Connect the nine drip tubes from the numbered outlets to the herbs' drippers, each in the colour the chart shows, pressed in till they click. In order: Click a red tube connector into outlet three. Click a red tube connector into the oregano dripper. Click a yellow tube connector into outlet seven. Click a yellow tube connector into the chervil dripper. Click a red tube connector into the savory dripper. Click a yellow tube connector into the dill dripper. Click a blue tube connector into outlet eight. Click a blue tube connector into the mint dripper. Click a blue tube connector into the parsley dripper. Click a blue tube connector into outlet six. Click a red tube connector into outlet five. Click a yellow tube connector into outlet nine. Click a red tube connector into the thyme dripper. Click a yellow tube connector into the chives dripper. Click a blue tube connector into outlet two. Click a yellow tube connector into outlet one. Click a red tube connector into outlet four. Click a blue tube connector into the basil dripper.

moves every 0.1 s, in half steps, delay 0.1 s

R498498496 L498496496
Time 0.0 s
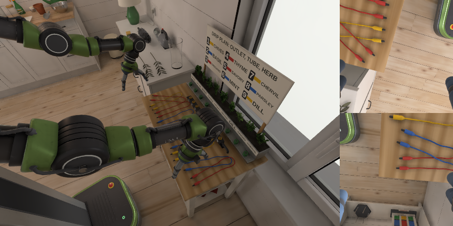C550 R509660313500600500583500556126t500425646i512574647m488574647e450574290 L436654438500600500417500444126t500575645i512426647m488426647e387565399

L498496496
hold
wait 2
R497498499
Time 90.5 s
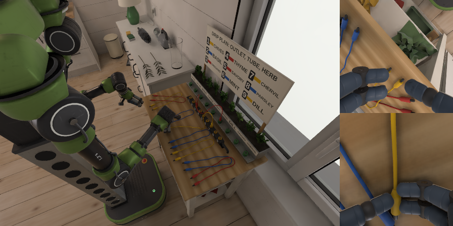C550 R479713395493600500509500400004t500489626i512509629m488509630e433662306 L435692428549587498424544547019t500518629i512483631m488483631e341645393

R501474497
R501466497
R502462499
R501468497
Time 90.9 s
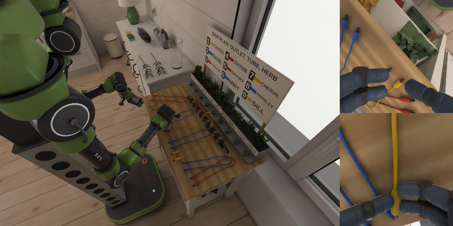C550 R479709394493600500509500400004t500489626i512509629m488510630e433662306 L435692428549587498424544547019t500518629i512483631m488483631e341645393

R501480497
hold
hold
hold
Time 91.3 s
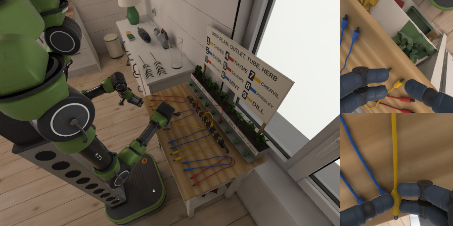C550 R479705394493600500509500400004t500489626i512509629m488510630e434662306 L435692428549587498424544547019t500518629i512483631m488483631e341645393

R501470497506494494500
R502436495513490486500
R509400486521486475500
R523386474524486469500
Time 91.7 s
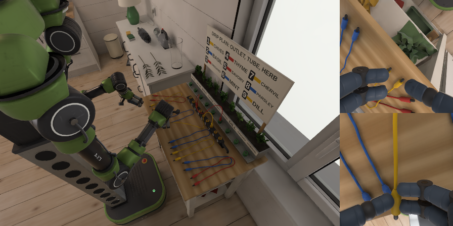C550 R479699394498600504512504401004t500489626i512509629m488510630e433662305 L435692428549587498423544547019t500518629i512483631m488483631e341645393

R552400452521494466500
R579426431514502470500
R602458414505512475500
R614480408499516478500
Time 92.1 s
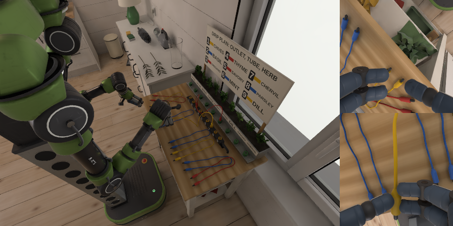C550 R491681385518597516516513402004t500489626i512509630m488510630e427661300 L435692428549587498424545547019t500518629i512483631m488483631e341645393

R619492405497516481500
R619498403495516482500
R620498402494516480500
R619500403492514481500
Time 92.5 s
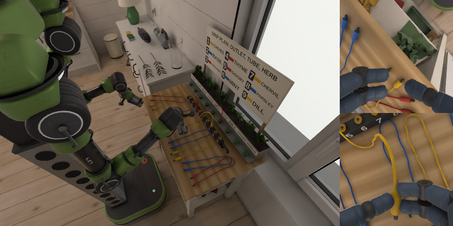C550 R508680371528595513509511401004t500489626i512509630m488510630e426661302 L435692428549587498424545547019t500518629i512483631m488483631e341645393

R621500404492512481500
R622500406491510482500
R629500414491508482500
R632500425490504485500
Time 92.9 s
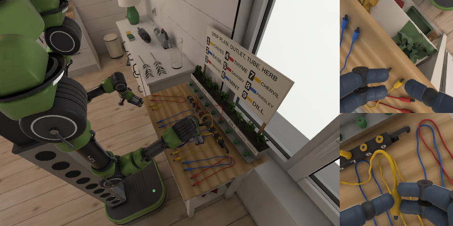C550 R529679355539592507503506400004t500489626i512509630m488510630e431662306 L435692428549587498424545547019t500518629i512483631m488483631e341645393

R638502440491498487500
R645502457490492489500
R649502473489486492500
R647502488491482491500
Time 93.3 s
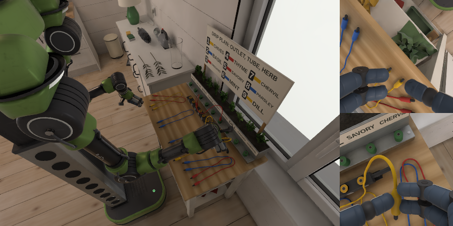C550 R552679345545589503505501400004t500489626i512509630m488510630e447661309 L435692428549587498424545547019t500518629i512483631m488483631e341645393

R620504495501478477500
R587508497513474461500
R557512497522476443500
R540512495529480430500
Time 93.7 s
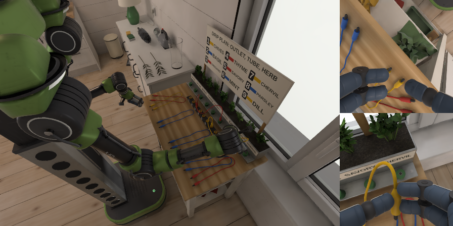C550 R573679345556582511519500402004t500489626i512509630m488510630e463657310 L436692428549587497423544547019t500518629i512483631m488483631e341645393

R536516495530488423500
R535520497527498418500
R538528498518510418500
R535538497510520420500
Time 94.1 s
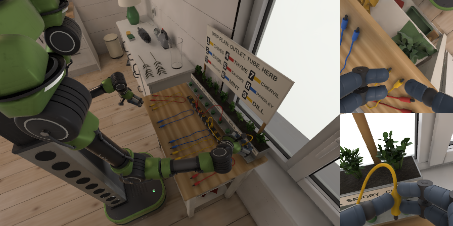C550 R581681346587541526527505404004t500489626i512509630m488510630e452660308 L435692428549587498423544547019t500518629i512483631m488483631e341645393

R526546498497528429500
R517550498488532443500
R510556497484528461500
R506556499488520477500
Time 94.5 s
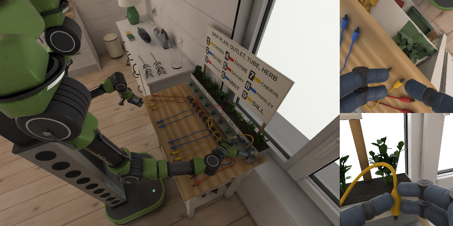C550 R585688345599508510511494401004t500489626i512509630m488510630e450660309 L435692428549587498423544547019t500518629i512483631m488483631e341645393

R504540498493510490500
R502522499
hold
hold
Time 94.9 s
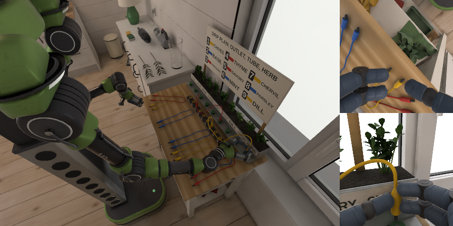C550 R586692345600504506506491401004t500489626i512509630m488510630e452660310 L435692428549587498423544547019t500518629i512483631m488483631e341645393

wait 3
R497508495499500498500
R493514495
R494516494
R498514496
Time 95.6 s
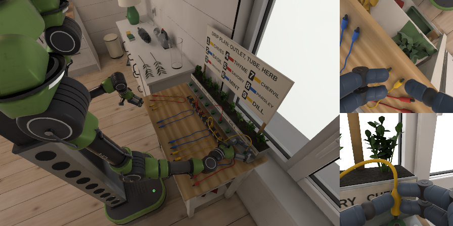C550 R585693345600504506506490401004t500489626i512509630m488510630e452660310 L435692428549587498423544547019t500518629i512483631m488483631e341645393

R504512498
R506514499
R504514498
R504514498
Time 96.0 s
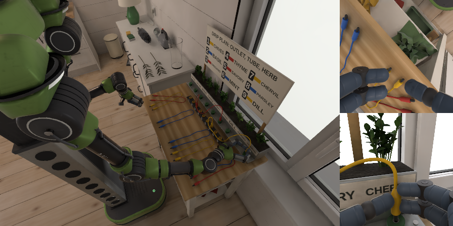C550 R585695345600503506506490401004t500489626i512509630m488510630e453660310 L435692428549587498423544547019t500518629i512483631m488483631e341645393

R501514497
R501514497
R501514497
R501512497
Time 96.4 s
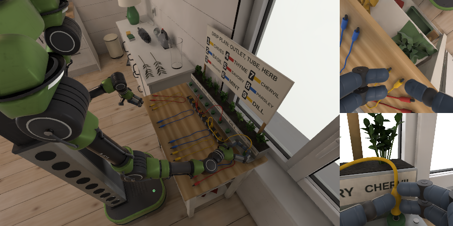C550 R585696345600503506506490401002t500490626i512509630m488510630e454660310 L435692428549587498424545547019t500518629i512483631m488483631e341645393

hold
hold
R501512497
R501518497
R501522497
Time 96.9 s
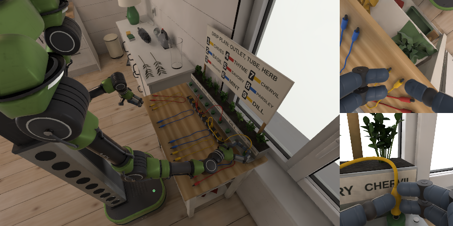C550 R586697345600503506506490401002t500490626i512509631m488510630e454660310 L435692428549587498424545547019t500518629i512483631m488483631e341645393

R499526498
R499530498
R499534498
R498534496
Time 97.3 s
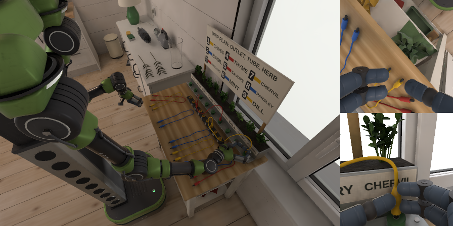C550 R586697345600502506506490401002t500491625i512510631m488510630e455659310 L435692428549587498424545547019t500518629i512483631m488483631e341645393

hold
hold
hold
R501522497500500500500
